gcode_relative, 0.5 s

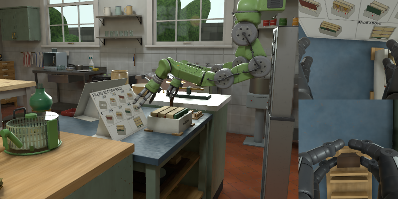R 597 -444 139, 42 -6 -91, -15 -99 0, 5, tips 18 -13 143, 18 8 141, -18 25 146, -18 -25 146. L 609 151 204, 57 -6 -82, -11 -99 0, 126, tips 18 71 147, 18 -71 146, -18 -74 146, -18 74 147. Base. Camera 81 1676 520, 30 -94 -18, -95 -31 0

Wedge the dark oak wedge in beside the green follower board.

T1 G91 G1 X-10.0 Y47.1 Z80.1 A-0.1 B-0.2 C-0.1 S4.7
T2 G91 G1 X0.1 Y-0.3 Z0.0
